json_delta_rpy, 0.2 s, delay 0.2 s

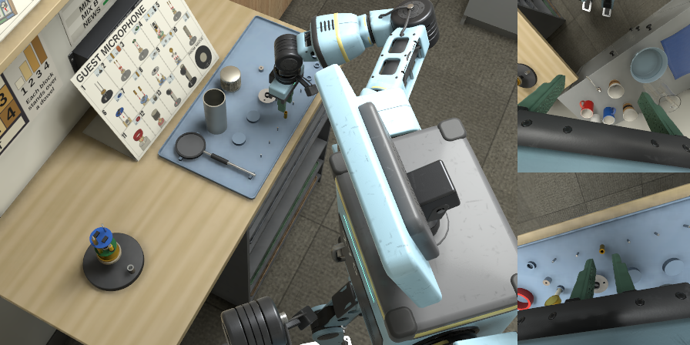R 66 -601 73, 0 0 -100, 69 72 0, 26. L 336 144 453, 0 0 -100, 0 100 0, 110. Base. Camera 388 359 1464, -12 -48 -87, -97 24 1

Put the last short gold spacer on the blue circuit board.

{}
